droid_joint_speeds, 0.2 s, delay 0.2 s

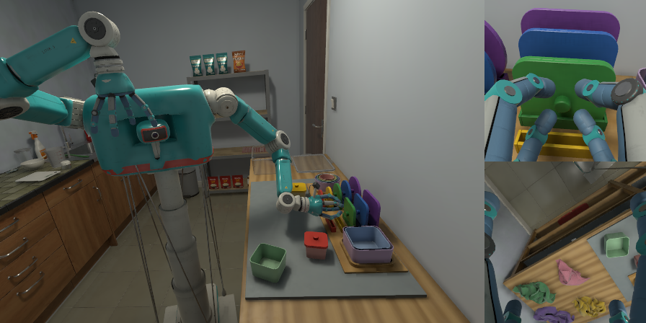R joints 102 24 -51 91 105 -112 3, 355 0 1386, 0 0 -100, 0 100 0, 126, tips 0 -73 123, 72 0 123, 0 72 123, -72 0 123. L joints -17 48 -26 89 -38 -89 -98, 214 677 949, 15 97 -17, 69 2 72, 27, tips 0 20 123, 21 0 123, 0 -20 123, -20 0 123. Torso joints 664. Base. Camera 1001 215 1485, -93 11 -34, 15 99 -9

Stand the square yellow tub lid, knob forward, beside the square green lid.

[0.00, 0.00, 0.00, -0.01, 0.00, 0.00, 0.00, 0.00, 0.000, 0.000, 0.000, 0.000, 0.000, 0.000, 0.000, 0.000, 0.000, 0.000, 0.000, 0.000, -0.18, -0.24, 0.22, 0.67, 0.27, -0.41, 0.05, 0.78, 0.000, 0.000, 0.000, 0.000, 0.000, 0.000, 0.000, 0.000, 0.000, 0.000, 0.000, 0.000, 0.000, 0.000, 0.000, 0.00]
